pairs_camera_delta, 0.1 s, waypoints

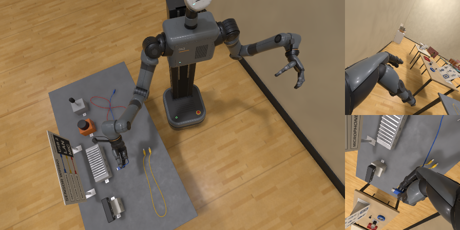R -272 267 979, 27 95 -14, -5 16 98, 3, tips 16 36 123, 24 55 125, 6 55 124, -13 42 56. L 622 -189 998, -54 82 18, -78 -57 27, 96, tips 17 13 122, 29 -106 123, 6 -107 125, -18 -107 121. Base. Camera 1287, -4 -36 -93

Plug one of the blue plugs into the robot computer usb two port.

R: position x=+0 y=+5 z=+13 rotation rx=-0.1 ry=-0.4 rz=-0.3 grip=-3 thumb thumb_x=+3 thumb_y=+22 thumb_z=-9 index index_x=-1 index_y=-13 index_z=-5 middle middle_x=+0 middle_y=-11 middle_z=-5 ring ring_x=+0 ring_y=+0 ring_z=+0 | L: position x=+0 y=+0 z=+1 | base forward=+0 left=+0 turn_left=+0.1
